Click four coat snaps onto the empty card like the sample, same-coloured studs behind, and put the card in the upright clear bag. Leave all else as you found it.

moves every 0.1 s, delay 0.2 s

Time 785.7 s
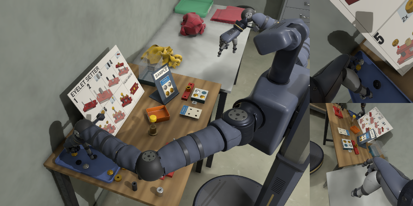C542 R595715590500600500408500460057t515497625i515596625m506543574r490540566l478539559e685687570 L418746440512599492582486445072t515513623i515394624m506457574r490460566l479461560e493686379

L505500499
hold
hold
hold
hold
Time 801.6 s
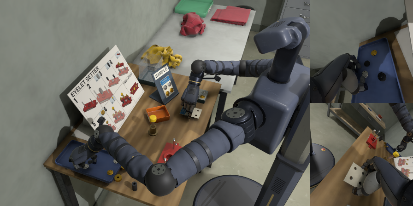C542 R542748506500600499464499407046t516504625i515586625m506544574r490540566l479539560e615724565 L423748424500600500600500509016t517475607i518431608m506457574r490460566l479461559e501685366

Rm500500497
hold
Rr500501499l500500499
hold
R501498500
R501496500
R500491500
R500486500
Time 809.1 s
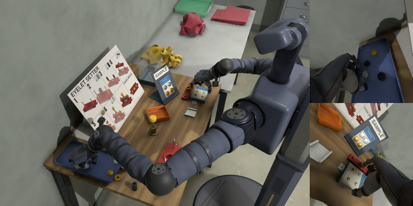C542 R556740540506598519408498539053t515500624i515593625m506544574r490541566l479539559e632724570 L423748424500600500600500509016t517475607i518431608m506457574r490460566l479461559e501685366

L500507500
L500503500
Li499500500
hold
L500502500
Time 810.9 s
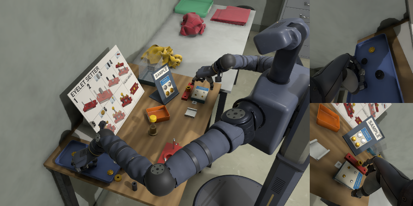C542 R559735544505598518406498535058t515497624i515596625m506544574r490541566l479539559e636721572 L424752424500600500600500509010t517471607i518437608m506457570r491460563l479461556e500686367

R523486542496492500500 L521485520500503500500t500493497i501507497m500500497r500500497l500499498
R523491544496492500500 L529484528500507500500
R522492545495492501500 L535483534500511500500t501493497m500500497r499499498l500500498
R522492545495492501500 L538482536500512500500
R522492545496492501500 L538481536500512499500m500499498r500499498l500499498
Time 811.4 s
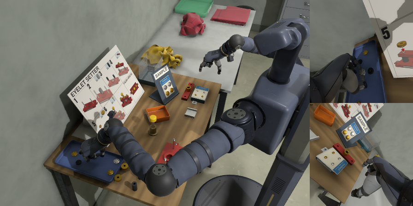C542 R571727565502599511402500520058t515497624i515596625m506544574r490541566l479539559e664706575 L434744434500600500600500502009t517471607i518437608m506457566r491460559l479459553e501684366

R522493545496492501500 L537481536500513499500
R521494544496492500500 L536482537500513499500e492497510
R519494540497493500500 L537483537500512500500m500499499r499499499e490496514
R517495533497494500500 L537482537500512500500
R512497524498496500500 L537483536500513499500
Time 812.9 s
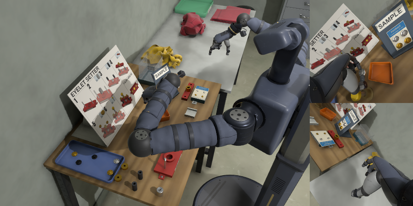C542 R587721599500600500400500500058t515497624i515596625m506544574r490541566l479539559e681693572 L496725494500600500577500436010t518471607i518437608m506455563r490458556l478458551e486684401

L541509536500513500500e501502547
L540510536501512500500e504505546
L540511535501512500500
L541511535501513500500
L541511535500513500500
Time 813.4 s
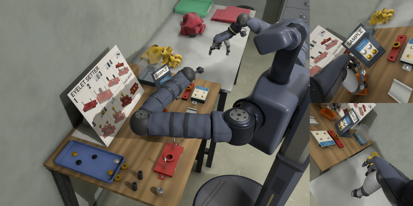C542 R587721599500600500400500500058t515497624i515596625m506544574r490541566l479539559e681693572 L518730514500600500560500420010t518471607i518437608m506455563r490458556l478458551e485687426

L541511535500512500500e514506542
L540512535501511499500e517507540
L539513534501507499500e521508541
L537514532e524508541
L530513526
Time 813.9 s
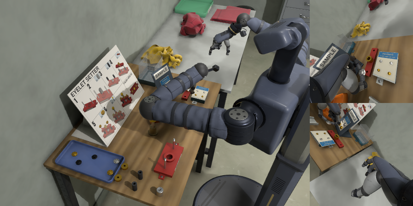C542 R587721599500600500400500500058t515497624i515596625m506544574r490541566l479539559e681693572 L540736534501600500541499409010t518471607i518437608m506455563r490458556l478458551e492691450

L522513518
L511511509
L503510503
L500507500
hold
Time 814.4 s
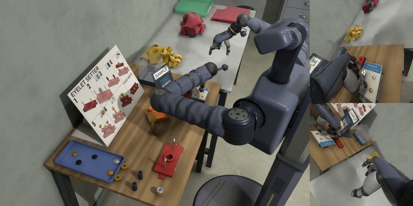C542 R587721599500600500400500500058t515497624i515596625m506544574r490541566l479539559e681693572 L552743544501600500540500409010t518471607i518437608m506455563r490458556l478458551e502695466

L500501500
hold
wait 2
L499501499
L499504499
L499506499
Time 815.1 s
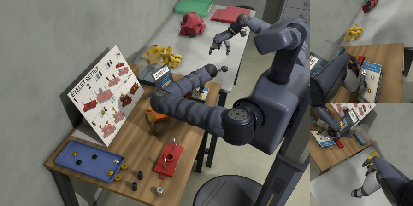C542 R587721599500600500400500500058t515497624i515596625m506544574r490541566l479539559e681693572 L552745544501600500540500409010t518471607i518437608m506455563r490458556l478458551e503696465

L499506500
L500506500
L500505500
hold
hold
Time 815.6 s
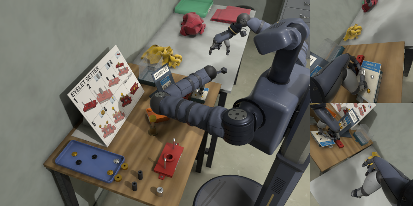C542 R587721599500600500400500500058t515497624i515596625m506544574r490541566l479539559e681693572 L552747544501600501541500409010t518471607i518437608m506455563r490458556l478458551e503698465

L500502500t500495498r500499500
L500501499t500498499i501503498
L500499499t500501500i500499500r500501500
L500496499t500502500i500498500r500501500
L500492500t499504500i499497500
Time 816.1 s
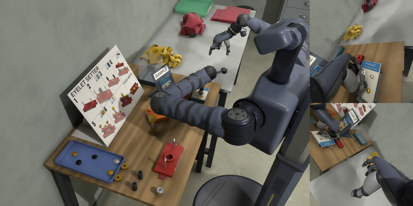C542 R587721599500600500400500500058t515497624i515596625m506544574r490541566l479539559e681693572 L552747544501600500540500409010t518470606i518436608m506455563r490457556l478458551e503698465

L498489498i499495500m500501502r500500502l500501501
L489488490m500501506r500501504l501502503
L478488480500499501500l501503504e482489478
L468488471500498500500i500500499m500500506r500501506l501501505
L463487466500497500500m500500506
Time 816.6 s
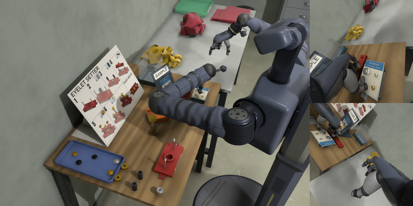C542 R587721599500600500400500500058t515497624i515596625m506544574r490541566l479539559e681693572 L549743541501600500541500409016t517474606i517431608m506456566r490459559l478460553e501696463

L462486464500496500500r500500504l500500503
L462485464499496500500e481488455
L462485465499496500500r500500502l500500502e483486452
L462486465499496500500m500500501e487488451
L462487464500496500500e490489447
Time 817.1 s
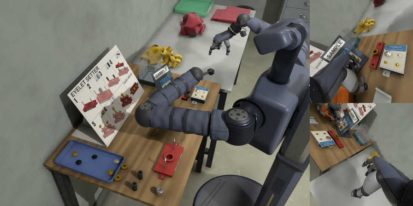C542 R587721599500600500400500500058t515497624i515596625m506544574r490541566l479539559e681693572 L529735523500600500547500412016t517475606i517431607m506456573r490460565l478461558e489691441

L462487464500496500500e494492446
L462488464499496500500e498493447
L462490464499496500500e502492448
L461490464500496500500
L461491464500496500500
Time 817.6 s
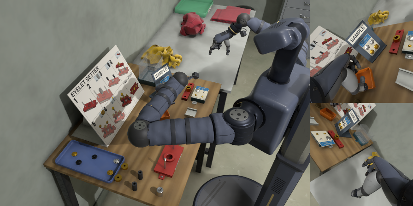C542 R587721599500600500400500500058t515497624i515596625m506544574r490541566l479539559e681693572 L508728503501600500553500415016t517475606i517431607m506456574r490460566l478461559e484686412

L461493463499496500500
L461495463499496500500
L462497463500496500500
L462498462500496500500
L461500462500496500500
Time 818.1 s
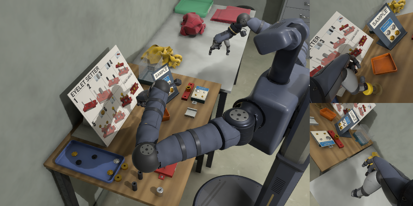C542 R587721599500600500400500500058t515497624i515596625m506544574r490541566l479539559e681693572 L488724483501600500559500419016t517475606i517431607m506456574r490460566l478461559e490683385

L461502463500496500500
L462504463499496501500
L461505463499496501500
L460506464500496500500
L459507466500496500500
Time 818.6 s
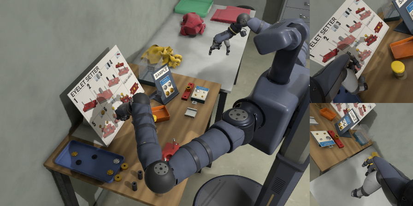C542 R587721599500600500400500500058t515497624i515596625m506544574r490541566l479539559e681693572 L467725462500600500565500424016t517475606i517431607m506456574r490460566l478461559e500682367

L457508469500495500500
L456510472500495500500
L454512477500496500500
L452514482500496501500
L451516489500496501500e485503518
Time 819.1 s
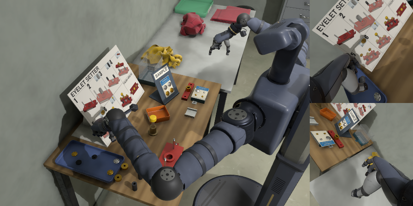C542 R587721599500600500400500500058t515497624i515596625m506544574r490541566l479539559e681693572 L444730445501600500571499429016t517475606i517431607m506456574r490460566l478461559e505681361

L451518495500497501500e480502525
L451520500500498501500e480505530
L454520501e479510534
L464520501
L474517501
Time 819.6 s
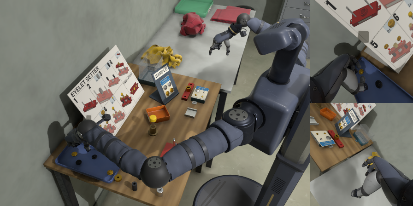C542 R587721599500600500400500500058t515497624i515596625m506544574r490541566l479539559e681693572 L417739441501600501574500433016t517475606i517431607m506456574r490460566l478461559e497684372

L487514501
L496511501
L500507501
L500503500
hold
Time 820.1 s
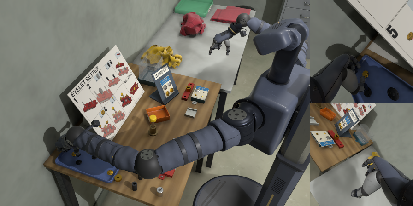C542 R587721599500600500400500500058t515497624i515596625m506544574r490541566l479539559e681694572 L408747441500600500574500433016t517475606i517431607m506456574r490460566l478461559e491688383

hold
hold
L501506500
L501512500
L500514500
L500511499
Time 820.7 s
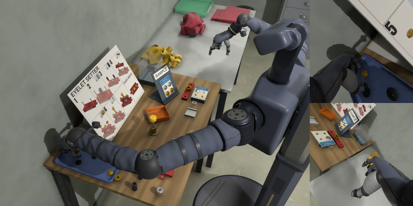C542 R587721599500600500400500500058t515497624i515596625m506544574r490541566l479539559e681694572 L408749441500600500574500433016t517475606i517431607m506456574r490460566l478461559e491689383

L500507500
hold
L500502500
hold
L500502500i500500501
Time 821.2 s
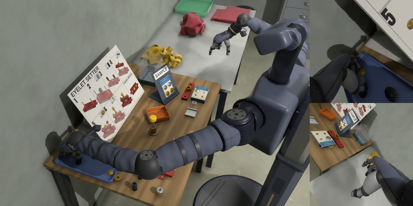C542 R587721599500600500400500500058t515497624i515596625m506544574r490541566l479539559e681694572 L408753441500600500574500433016t517475606i517431607m506456574r490460566l478461559e491690383

hold
Lt500496500i500503501
Lt500495500i500504500
Li501505500
Li501505500
Lt501500500i500500501
Lt500500499i500501499m500500499
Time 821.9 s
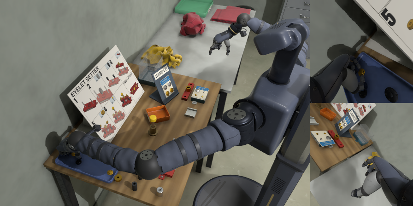C542 R587721599500600500400500500058t515497624i515596625m506544574r490541566l479539559e681694572 L408753441500600500575500433011t517472606i518435607m506456574r490460566l478461559e491690384

Lt500498499i500502499m500500497r500500498l501500498
L500500500r500500497
L500497500t500496499i500504499m500500497l501500497
L500491500m500500497r500500497
L502486499m500500497r500500497l500500498
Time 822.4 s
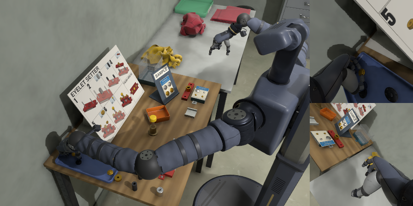C542 R587721599500600500400500500058t515497624i515596625m506544574r490541566l479539559e681694572 L408753441500600500574500433010t517471606i518436607m506456572r490460564l479461558e491690383

L513483498t500498499i500503499m500500497l500500498
L525481496500501500500r500499498l500499498
L536478496500503500500t501498499
L542475497500505500500t501497498i501504498m500500498r500499498l500499499
L546475501500505499500t501496498i501505498r500499498l500499498
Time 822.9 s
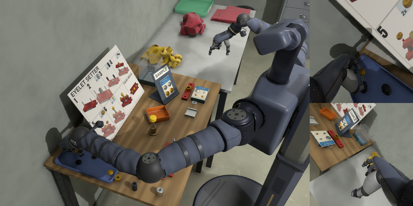C542 R587721599500600500400500500058t515497624i515596625m506544574r490541566l479539559e681694572 L413746440500600500574500433010t517471607i518436608m506456568r490460561l479460555e494687377

L547476506500505499500m500500497r500499498
L547478510500506499500t500495498i501506498r500499498l500499498
L546480514500506499500i501507497m500499498r500499498
L545483519500506499500m500499498
L544485524500506499500t500494497l500500499
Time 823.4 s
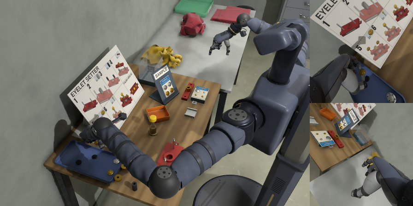C542 R587721599500600500400500500058t515497624i515596625m506544574r490541566l479539559e681694572 L437733442500600500568501426010t518471607i518436608m506456565r490458558l478459552e504682362

L543488529500505499500r499499499
L540490532500505499500
L538492535500506499500e487499514
L537495537500506500500e484499518
L537497538500506500500t500495498i501506498e483501522
